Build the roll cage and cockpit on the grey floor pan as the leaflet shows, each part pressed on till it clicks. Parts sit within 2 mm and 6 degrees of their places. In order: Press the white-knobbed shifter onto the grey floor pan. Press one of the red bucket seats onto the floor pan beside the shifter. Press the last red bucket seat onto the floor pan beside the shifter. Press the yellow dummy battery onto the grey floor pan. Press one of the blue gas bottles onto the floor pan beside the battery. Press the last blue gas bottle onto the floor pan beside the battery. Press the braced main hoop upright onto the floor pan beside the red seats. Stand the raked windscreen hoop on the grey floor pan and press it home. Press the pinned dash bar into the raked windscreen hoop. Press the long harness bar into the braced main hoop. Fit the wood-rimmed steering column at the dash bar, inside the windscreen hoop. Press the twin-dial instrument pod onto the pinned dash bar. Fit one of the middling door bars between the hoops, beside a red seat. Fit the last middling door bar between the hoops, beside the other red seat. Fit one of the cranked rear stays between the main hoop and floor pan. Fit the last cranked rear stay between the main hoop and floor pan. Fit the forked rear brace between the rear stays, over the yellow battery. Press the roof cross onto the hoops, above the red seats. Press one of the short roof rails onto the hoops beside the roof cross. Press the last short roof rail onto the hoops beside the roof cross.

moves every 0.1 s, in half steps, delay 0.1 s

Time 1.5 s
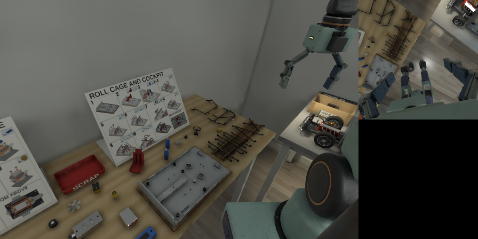C536 R606565390500600501600500503138e579476308

hold
B500500503
B500500512
B500501524
B499502536
B499502547
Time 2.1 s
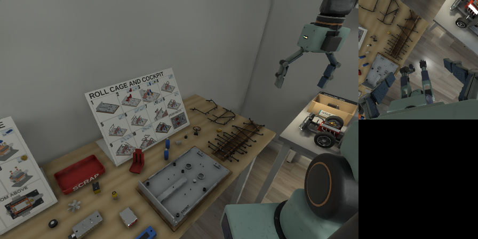C536 R601565391500600500600500508138e578476308

B499502557
B499502564
B499503570
B499503574
B499503577
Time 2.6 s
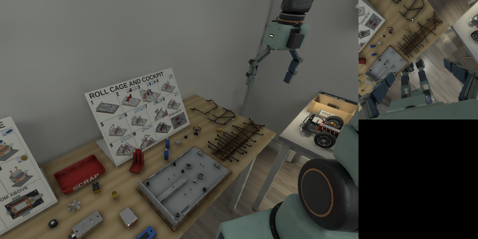C536 R571565394500600500594500533138e570476307

B498503578
B498503576
B499502574
B499502567
B499502561
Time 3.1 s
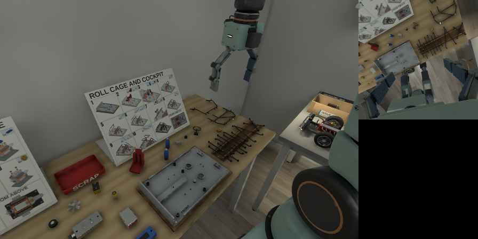C536 R543565389500600501583499556138e564476305

B499502553
B499502543
B500501531
B500501520
hold
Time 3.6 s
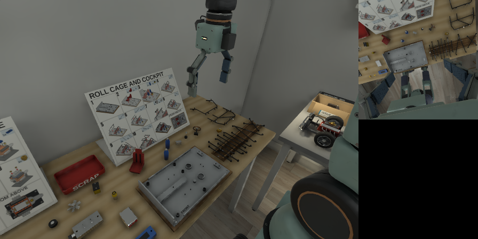C536 R526565382500600501572499569138e560476303

hold
hold
hold
hold
E498500
E481500
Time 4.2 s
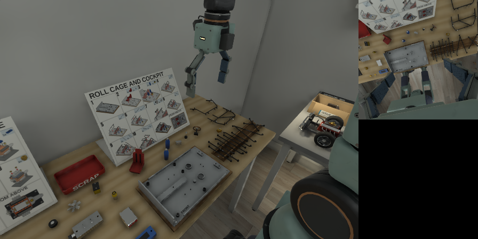C536 R525565381500600501572500569138e560476302

E451500
E419500
E400500
E401500
E423500
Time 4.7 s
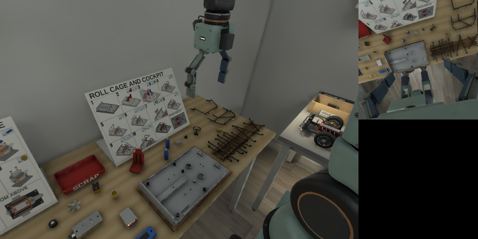C536 R525565381500600501572500569138e560476302

hold
hold
hold
hold
hold
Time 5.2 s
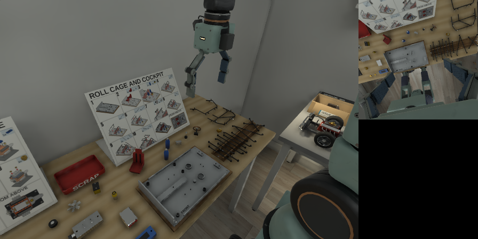C536 R525565381500600501572500569138e560476302

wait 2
R498484509500502500460
R494468521500506500460
R488468551500510500460
R480478581500512500460
R474496601498514499460
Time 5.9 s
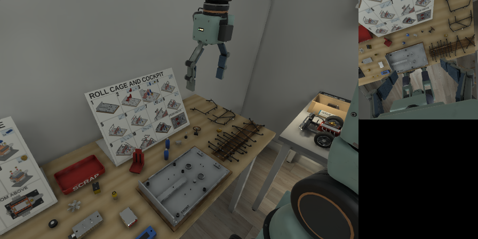C536 R523559389500600501576500566111e556478311

R472512603500514500460
R477542591500516500460
R482572578502518501460
R485596557502518501465
R489604540503516500500
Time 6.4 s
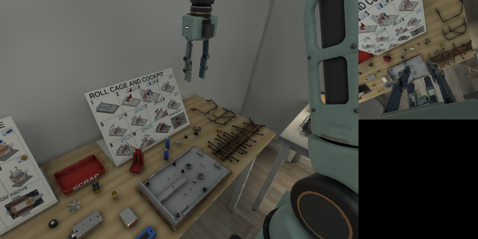C536 R517569413500600499584500554038e547489333

R493608525503516500500
R495612519502518501500
R497612513502518501500
R497612510502516501500
R498614506503516500500
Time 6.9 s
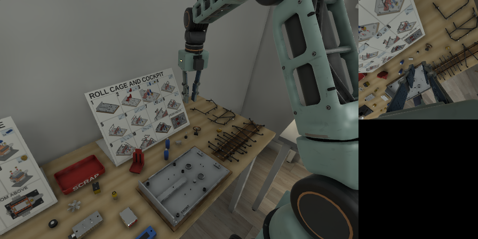C536 R516599419500600499592500540025e542497343

R499612504501516498500
R499606502500514500500
R500598500502512501500
R503578500502510501500
R501552498502506501500
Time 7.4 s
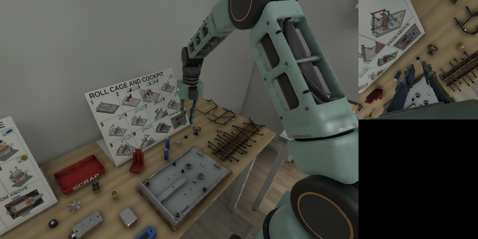C536 R515627420500600499596500528025e537508352

R501528498
hold
R500500500500500500500
hold
R499502502
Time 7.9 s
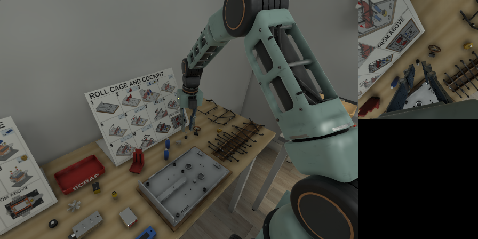C536 R515632420500600500597500526025e537509353

R496514502
R496528502500502500500
R497540500
R500546500
R500538500
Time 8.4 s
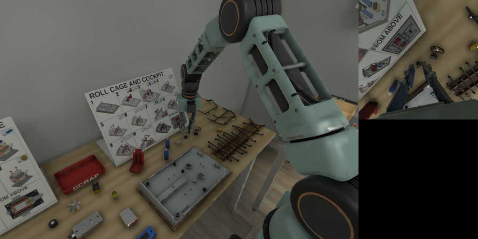C536 R515640420500600499597500525025e535514356

R500528500
hold
R500504500
hold
hold
R500500500498500499475
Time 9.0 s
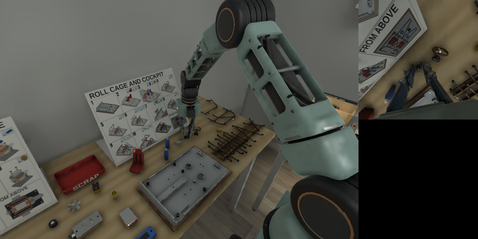C536 R515644420500600500597500525025e535516357

hold
hold
hold
hold
hold
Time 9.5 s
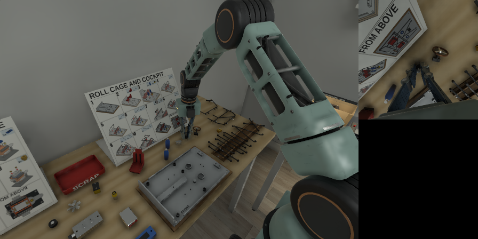C536 R515644420501600499597500525014e534516357

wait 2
R500480500
R500458497500498500500
R496436479500496500500
R492428458500492500500
R487436429500490500500
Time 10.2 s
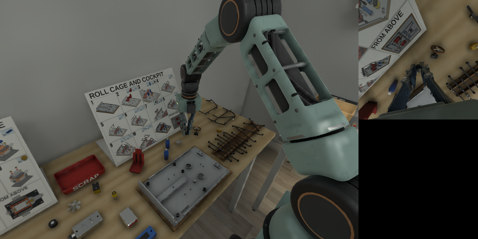C536 R514634417500600500596500527014e536507351

R484460404498490499500
R481480391498490499500
R481492391498490499500
R481498388498490499500
R481500388498490499500
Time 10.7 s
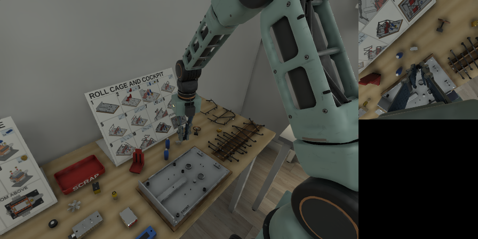C536 R510626391501600500593499536014e536492333

R481498391497490500500
R481500388497490500500
R481502388500490500500
R483504392500490500500
R486516405497490500500
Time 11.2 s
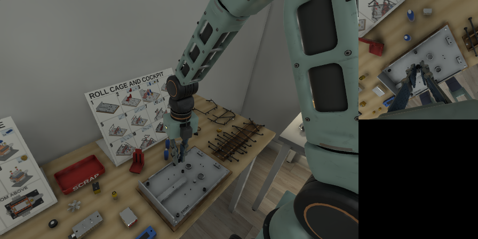C536 R504626361500600501590499544014e537485318

R488530422497492500500
R492538455
R497534485498498499500
R500520500
hold
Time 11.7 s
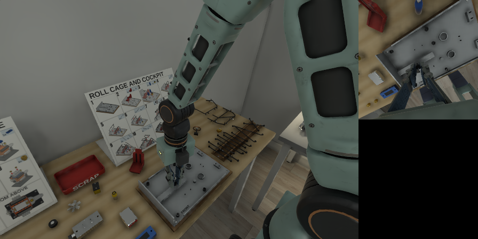C536 R502633347501600500587499549014e532486317

R500500500
hold
hold
R497504500
R493510499
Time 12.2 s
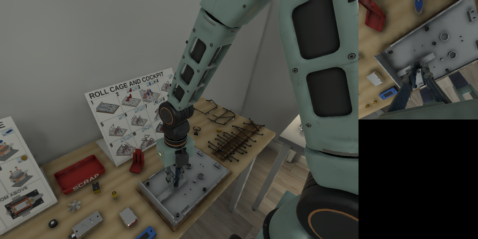C536 R502634347501600500587500549014e532487318

R493510499
R498508499
R501508498
R500510500
hold
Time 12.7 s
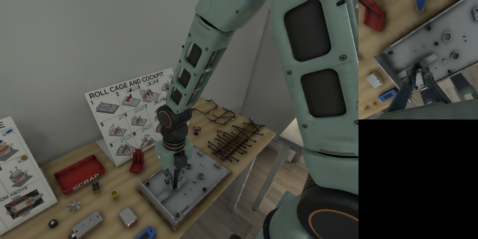C536 R501637347501600500587499549014e529489320

R500502500
hold
hold
R500504500
R500508500
R500512500
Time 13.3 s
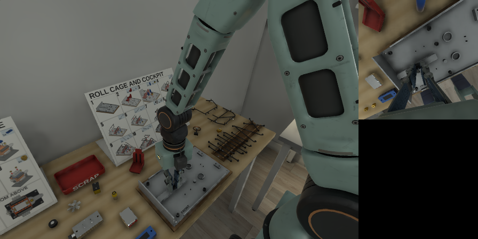C536 R501637347501600500587500549014e529489320

R500514500
hold
hold
R500504500
R500498500
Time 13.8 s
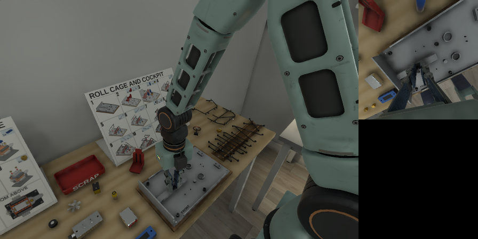C536 R501638347501600500587500549014e529489320

R500496500
hold
hold
R500498500500500500510
R500500500500500500509
hold
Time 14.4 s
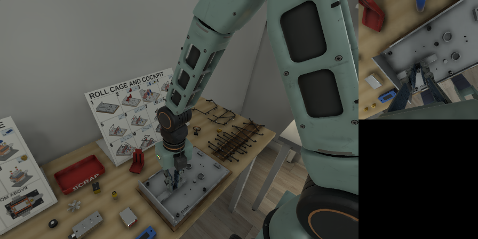C536 R501638347501600499587500549023e529489320

hold
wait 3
R500482500
R500460500
R497434498502496501500
R491416493503492502500
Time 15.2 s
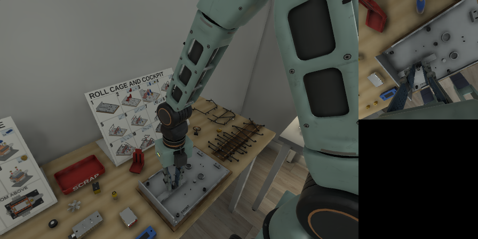C536 R501632347501600500587500549023e534485315

R468418480503488502500
R442430467503484502534
R422454456504482501500
R412474451506482502500
R407488447505482504500
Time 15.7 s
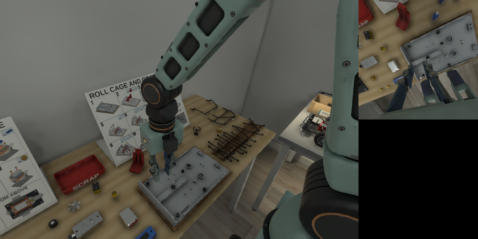C536 R487614339498600504580499560043e539480304

R408496445503482505500
R408500445503482505500
R407500447503482505500
R407500447503482505500
R408500445503482505500
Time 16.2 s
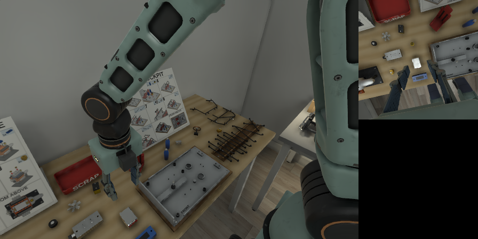C536 R462613325494600507569499573057e528484302

R408500445502482507500
R407500447504480508500
R408502445504480508500
R407500444502480507500
R408500448502482507500
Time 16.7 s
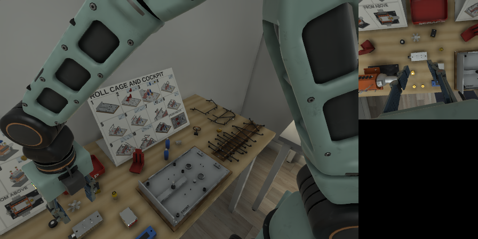C536 R437613310488599509555499584057e514491298

R408500448504482508500
R408500445502482507500
R407500447502482507500
R406502448502482507500
R408504448501484508500
